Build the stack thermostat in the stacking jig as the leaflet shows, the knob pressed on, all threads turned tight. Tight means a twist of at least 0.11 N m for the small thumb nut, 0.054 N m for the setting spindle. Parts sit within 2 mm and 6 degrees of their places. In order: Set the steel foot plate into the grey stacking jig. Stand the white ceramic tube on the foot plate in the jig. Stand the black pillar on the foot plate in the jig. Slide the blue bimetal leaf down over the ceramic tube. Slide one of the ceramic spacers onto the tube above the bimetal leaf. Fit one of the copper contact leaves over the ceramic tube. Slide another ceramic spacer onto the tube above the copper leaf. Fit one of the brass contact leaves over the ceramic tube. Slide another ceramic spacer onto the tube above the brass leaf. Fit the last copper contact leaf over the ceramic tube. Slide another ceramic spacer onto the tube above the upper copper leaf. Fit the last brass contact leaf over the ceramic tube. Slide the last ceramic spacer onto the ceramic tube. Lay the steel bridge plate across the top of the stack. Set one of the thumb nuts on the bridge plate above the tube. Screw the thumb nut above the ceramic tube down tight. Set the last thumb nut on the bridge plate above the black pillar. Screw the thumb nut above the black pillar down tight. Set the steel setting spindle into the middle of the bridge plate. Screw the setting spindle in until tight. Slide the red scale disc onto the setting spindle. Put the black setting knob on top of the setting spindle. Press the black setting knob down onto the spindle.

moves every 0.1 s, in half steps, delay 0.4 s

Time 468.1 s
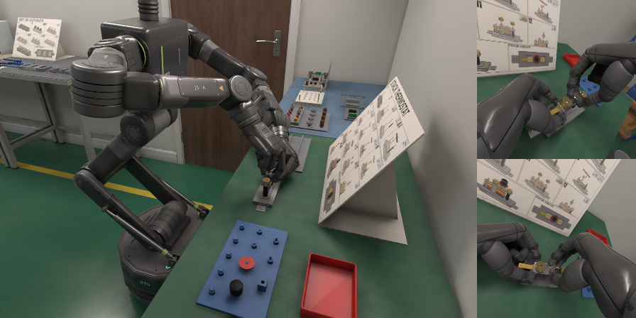C530 R519605414501600500581499442009t513533624i524555625m507559625r490543556l478542551e433542387 L522614421446547430421500561005t516468624i515439625m507456566r490458558l478459553e511582546

R496496499500410500500t501500500i500502500m500500499r500499502l500499502e459488492
R500496500498432499500t503508499i499497500m499495498r500497509l501498508
R502500501500464497500t504515496i498493498m499491497r500498506l501498505
Rt503519494i498491497m499490496r500500501l501500500
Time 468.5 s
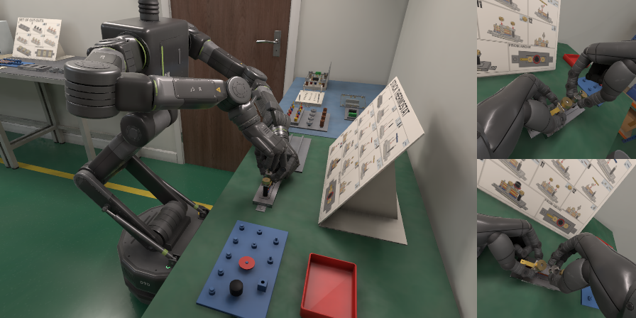C530 R519605414500600500595500468013t512531624i524558625m507561626r490543556l478542551e425542385 L522614421446547430421500561006t516468624i515439625m507456566r490458558l478459553e511582546

Rt502516495i498493498m500493498
Rt502516495r500500497 Lt499495499i501505498
Rt502517494i498492497m500493497r500501497l500501498
R498500503500512500500t502518494l500501498
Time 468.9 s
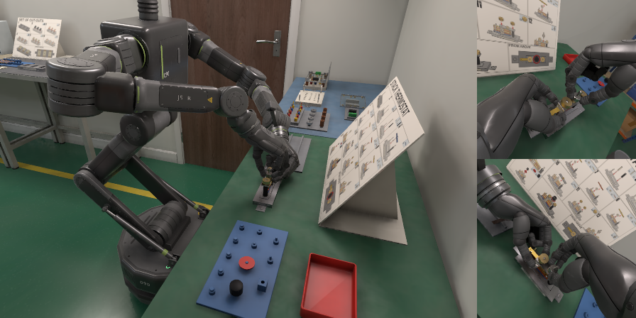C530 R519605414500600500600500505010t514533624i524557625m506559625r490541562l479539557e423541385 L522614421446547430421500561005t516468624i515439625m507456566r490458558l478459553e510582546

R498500503500530500500r500501497l500501498
R499500504500546500500r500501498l500501498
R500500503499552502500
R500500503499552502500e528494505
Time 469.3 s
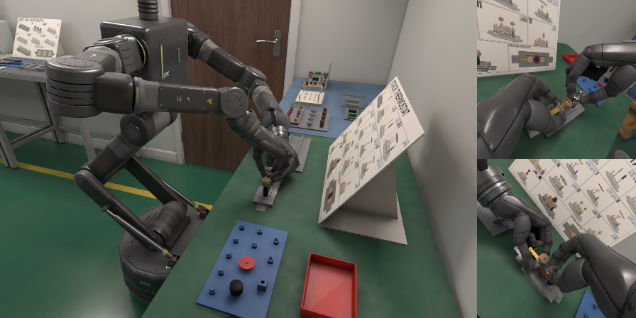C530 R519605414500600500600500505010t514533624i523557625m506559625r490541559l479540554e423541385 L522614421446547430421501561006t515468624i516439625m507456566r490458558l478459553e510582546

R500498503500552500500
R500498503500552500500
R500500503500552500500t507518494i499495498m499491496
R500498503499540502500
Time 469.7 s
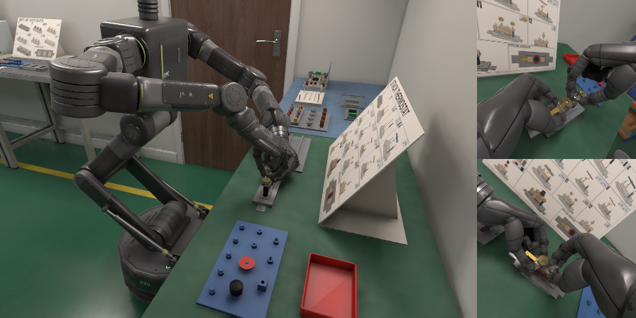C530 R519605414500600500597500477009t511534624i523556624m506559625r490543556l478542551e426541386 L522614421446547430421500561006t515468624i516439625m507456566r490458558l478459553e510582546

R499498502498522499500
hold
Rt509517495
hold
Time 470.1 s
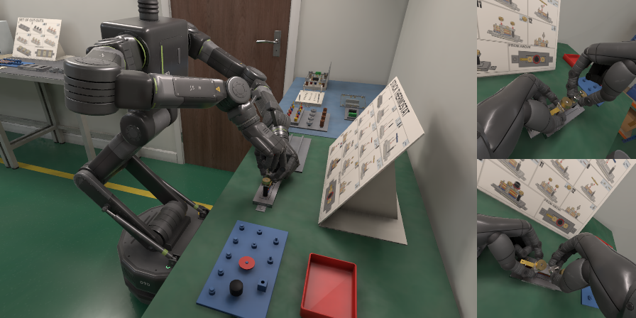C530 R519605414500600500584500446008t509534623i523555624m506560625r490543556l478542551e432541387 L522614421446547430421500561006t515468624i516439625m507456566r490458558l478459553e510582546

hold
Rt510517494m500490496
hold
Rt505510497i499497499m500495498
